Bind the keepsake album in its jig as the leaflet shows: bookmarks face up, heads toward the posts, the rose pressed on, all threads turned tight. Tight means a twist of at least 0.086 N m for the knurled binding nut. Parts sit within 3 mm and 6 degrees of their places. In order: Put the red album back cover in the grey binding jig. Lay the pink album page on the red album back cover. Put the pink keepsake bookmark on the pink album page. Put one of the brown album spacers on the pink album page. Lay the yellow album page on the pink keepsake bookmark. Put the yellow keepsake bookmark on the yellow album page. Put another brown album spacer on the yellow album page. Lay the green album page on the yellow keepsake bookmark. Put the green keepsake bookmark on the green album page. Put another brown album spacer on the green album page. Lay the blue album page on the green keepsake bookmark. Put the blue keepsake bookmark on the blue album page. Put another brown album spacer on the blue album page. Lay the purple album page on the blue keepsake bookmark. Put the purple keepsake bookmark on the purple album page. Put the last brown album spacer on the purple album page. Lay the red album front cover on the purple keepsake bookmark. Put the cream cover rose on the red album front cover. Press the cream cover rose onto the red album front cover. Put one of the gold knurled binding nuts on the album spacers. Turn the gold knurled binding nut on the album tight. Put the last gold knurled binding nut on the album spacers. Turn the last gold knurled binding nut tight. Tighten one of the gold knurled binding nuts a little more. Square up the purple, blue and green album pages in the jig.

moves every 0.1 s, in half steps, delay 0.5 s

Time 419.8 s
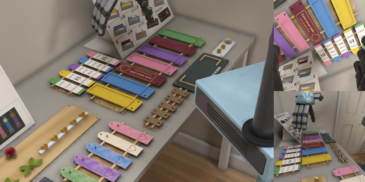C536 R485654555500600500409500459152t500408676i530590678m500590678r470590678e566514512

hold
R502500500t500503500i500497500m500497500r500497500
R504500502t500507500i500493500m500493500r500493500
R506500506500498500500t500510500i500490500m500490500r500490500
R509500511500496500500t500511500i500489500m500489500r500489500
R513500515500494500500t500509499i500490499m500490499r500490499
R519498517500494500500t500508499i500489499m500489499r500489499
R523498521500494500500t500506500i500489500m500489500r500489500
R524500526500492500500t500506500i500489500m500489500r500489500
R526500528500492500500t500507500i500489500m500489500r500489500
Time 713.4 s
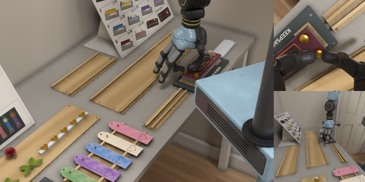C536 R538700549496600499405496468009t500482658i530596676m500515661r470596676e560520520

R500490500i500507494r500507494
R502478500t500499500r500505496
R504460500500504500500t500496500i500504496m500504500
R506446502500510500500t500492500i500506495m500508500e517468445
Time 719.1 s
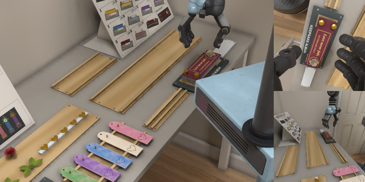C536 R551672553500600500406500533072t500452676i530546678m500546678r470546678e572506493

R501500508500506500500
R501500508500506500500
R501500508500508500500
R501500508500508500500
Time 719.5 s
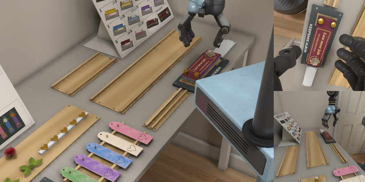C536 R551671554500600500407500537071t500452676i530546678m500546678r470546678e571506493

R501500508500506500500
R501500508500506500500
R501500508500508500500
R501500508500508500500
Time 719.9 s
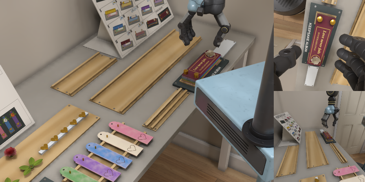C536 R552671556500600500409500541071t500452676i530546678m500546678r470546678e571506494

R501500508500506500500
R501504508500506500500
R501510508500506500500
R501522508500506500500
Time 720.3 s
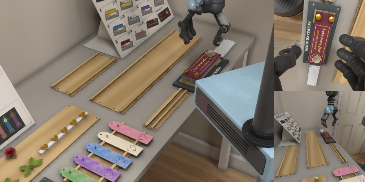C536 R552671557500600499411500545071t500452676i530546678m500546678r470546678e570507495

R502534506500506500500
R502544504
R502550504500504500500
R502554504502504500500
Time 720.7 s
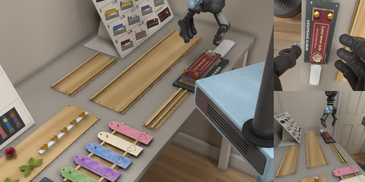C536 R552672559500600499413500550071t500452676i530546678m500546678r470546678e569508497

R502554504502504500500
R502548502
R502542502500502500500
R500532500
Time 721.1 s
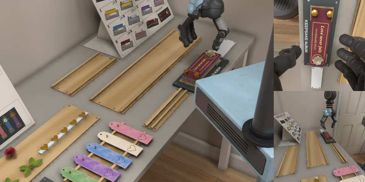C536 R552678560500600499415500553071t500452676i530546678m500546678r470546678e565510502

R500522500e489514517
R500510500e492506507
hold
hold
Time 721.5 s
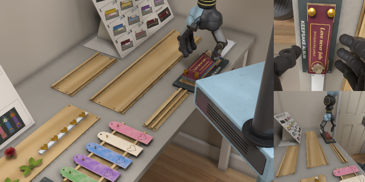C536 R553691561500600499417500555071t500452676i530546678m500546678r470546678e560517515

hold
R500504500
R500508500
R500516500
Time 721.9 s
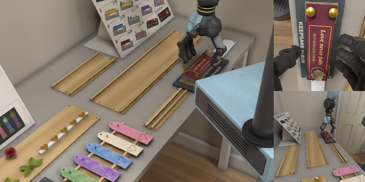C536 R553695561500600499417500556071t500452676i530546678m500546678r470546678e558519517

R500520500
R500524500
R500524500
R500518500
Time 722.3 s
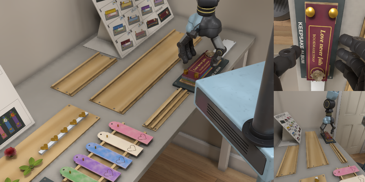C536 R553696561500600499417500555071t500452676i530546678m500546678r470546678e558520518

R500512500
hold
R500502500
hold
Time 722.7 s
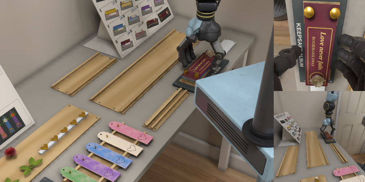C536 R553700561500600499417500555071t500452676i530546678m500546678r470546678e558522521

Rt500503500i500496500m500496500r500496500
Rt500507500i500493500m500493500r500493500
Rt500510500i500490500m500490500r500490500
Rt500503500i500499500m500499500r500499500
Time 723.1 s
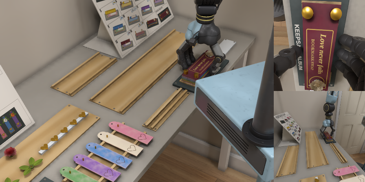C536 R553702561500600499417500556071t500452676i530546678m500546678r470546678e557524524

Rt500504500i500498500m500498500r500498500
Rt500507499i500497499m500496499r500497499
Rt500512498i500493499m500493499r500493499
hold
Rt500512497i500494499m500493499r500493499
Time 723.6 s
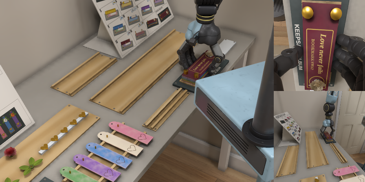C536 R553702561500600499417500555059t500458676i530540678m500540678r470540678e557524524

Ri500494499
Rt500512498
hold
Rr500493499
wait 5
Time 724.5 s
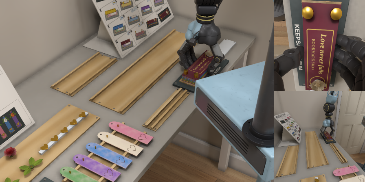C536 R553702561500600499417500555053t500461676i530537678m500537678r470537678e558524524

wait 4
R500500502500498500500
hold
R500500502500498500500
hold
hold
Rt500506499i500497500m500497500r500497500
Rt500501500i500499500m500500501r500501500
Rt500499500i500501500m500501500
Rr500501500
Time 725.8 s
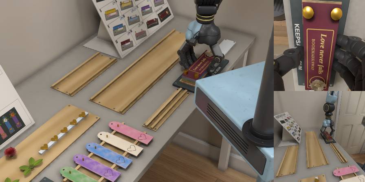C536 R553702562500600499416500554053t500461676i530537678m500537678r470537678e558524524

Rt500499500i500501500m500501500r500501500
Rt500499500i500502500m500502500r500502500
Rt500495500i500505500m500505500r500505500
Rt500494500i500506500m500506500r500506500
hold
Rt500497500
Rt500499500i500501500
hold
R500494500
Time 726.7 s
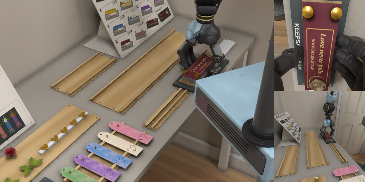C536 R553702562500600500416500554061t500457676i530541678m500541678r470541678e558524524

R500484500
R500468498t500499500i500501500m500501500r500501500
R500452498
R499438492
R497430484
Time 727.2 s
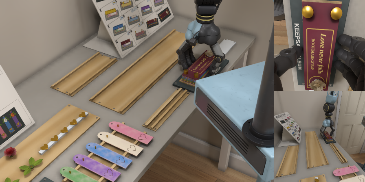C536 R553702562500600499416500554068t500453676i530544678m500544678r470544678e558524524

R496426476
R496426470
R496432470
R496444472
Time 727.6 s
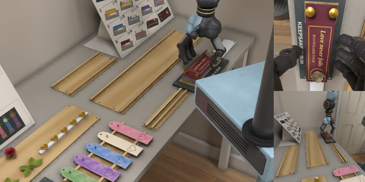C536 R552692561500600500416500554069t500453676i530545678m500545678r470545678e560518515

R497460480
R499478488
R500492496
hold
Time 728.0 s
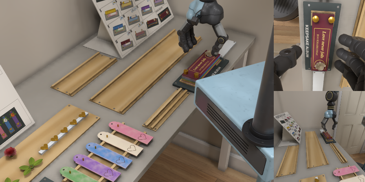C536 R552679556500600500416500554069t500452676i530545678m500545678r470545678e564510502

hold
hold
hold
hold
